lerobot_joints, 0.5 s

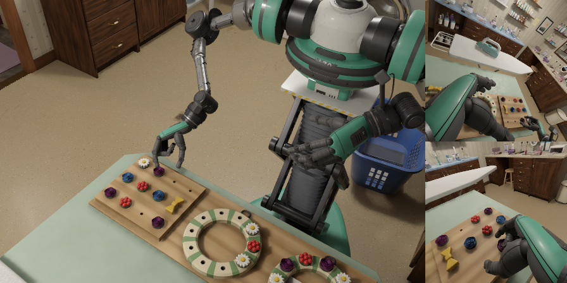R joints -9 63 -21 124 -5 -59 137, 460 -312 82, 60 33 -73, 48 -88 0, 32, tips 15 14 124, 15 79 125, 6 43 74, -10 40 66, -22 39 60. L joints 27 45 -10 132 71 -65 77, 432 76 374, -2 -90 -44, -99 -3 12, 96, tips 15 12 123, 21 -106 124, 4 -106 125, -13 -107 122, -28 -104 102. Torso joints 331. Camera 1141 282 1021, -61 -39 -69, -54 84 1
{"right_j1.pos": -8.5, "right_j2.pos": 63.2, "right_j3.pos": -21.4, "right_j4.pos": 123.6, "right_j5.pos": -5.3, "right_j6.pos": -59.0, "right_j7.pos": 136.8, "right_grip.pos": 33, "right_thumb_x.pos": 14.9, "right_thumb_y.pos": 14.4, "right_thumb_z.pos": 124.2, "right_index_x.pos": 14.7, "right_index_y.pos": 79.5, "right_index_z.pos": 125.4, "right_middle_x.pos": 6.0, "right_middle_y.pos": 43.4, "right_middle_z.pos": 74.0, "right_ring_x.pos": -10.2, "right_ring_y.pos": 40.3, "right_ring_z.pos": 66.0, "right_little_x.pos": -21.7, "right_little_y.pos": 38.7, "right_little_z.pos": 59.7, "left_j1.pos": 27.2, "left_j2.pos": 45.5, "left_j3.pos": -10.0, "left_j4.pos": 131.5, "left_j5.pos": 71.2, "left_j6.pos": -65.1, "left_j7.pos": 77.2, "left_grip.pos": 100, "left_thumb_x.pos": 15.0, "left_thumb_y.pos": 12.0, "left_thumb_z.pos": 123.1, "left_index_x.pos": 21.1, "left_index_y.pos": -105.6, "left_index_z.pos": 124.2, "left_middle_x.pos": 4.0, "left_middle_y.pos": -106.2, "left_middle_z.pos": 125.3, "left_ring_x.pos": -12.6, "left_ring_y.pos": -106.9, "left_ring_z.pos": 121.5, "left_little_x.pos": -28.1, "left_little_y.pos": -104.4, "left_little_z.pos": 102.2, "t1.pos": 331.0}

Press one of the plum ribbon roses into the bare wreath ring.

{"right_j1.pos": -14.4, "right_j2.pos": 68.9, "right_j3.pos": -17.3, "right_j4.pos": 120.8, "right_j5.pos": -4.8, "right_j6.pos": -53.4, "right_j7.pos": 142.2, "right_grip.pos": 34, "right_thumb_x.pos": 14.8, "right_thumb_y.pos": 14.5, "right_thumb_z.pos": 124.2, "right_index_x.pos": 14.7, "right_index_y.pos": 79.1, "right_index_z.pos": 125.3, "right_middle_x.pos": 6.0, "right_middle_y.pos": 43.4, "right_middle_z.pos": 74.1, "right_ring_x.pos": -10.3, "right_ring_y.pos": 40.3, "right_ring_z.pos": 65.7, "right_little_x.pos": -21.1, "right_little_y.pos": 39.2, "right_little_z.pos": 59.5, "left_j1.pos": 27.3, "left_j2.pos": 45.5, "left_j3.pos": -10.0, "left_j4.pos": 131.6, "left_j5.pos": 71.2, "left_j6.pos": -65.2, "left_j7.pos": 77.3, "left_grip.pos": 100, "left_thumb_x.pos": 15.0, "left_thumb_y.pos": 12.0, "left_thumb_z.pos": 123.1, "left_index_x.pos": 21.1, "left_index_y.pos": -105.6, "left_index_z.pos": 124.2, "left_middle_x.pos": 4.0, "left_middle_y.pos": -106.2, "left_middle_z.pos": 125.3, "left_ring_x.pos": -12.6, "left_ring_y.pos": -106.9, "left_ring_z.pos": 121.5, "left_little_x.pos": -28.1, "left_little_y.pos": -104.4, "left_little_z.pos": 102.2, "t1.pos": 330.4}
